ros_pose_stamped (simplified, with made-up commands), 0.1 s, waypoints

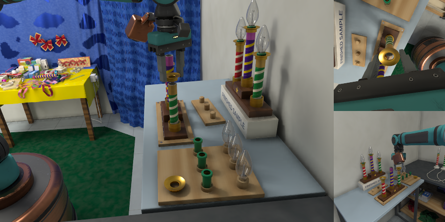R 800 -214 198, -1 0 -100, -86 -52 0, 48. Camera 739 -896 430, 5 89 -45, 99 -9 -6
pose: {position: {x: 0.8004, y: -0.2139, z: 0.1978}, orientation: {x: -0.871, y: 0.491, z: 0.003, w: 0.000}}
gripper: {position: 0.0479}

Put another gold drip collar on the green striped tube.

pose: {position: {x: 0.7998, y: -0.2143, z: 0.1799}, orientation: {x: -0.873, y: 0.487, z: 0.001, w: 0.000}}
gripper: {position: 0.0454}
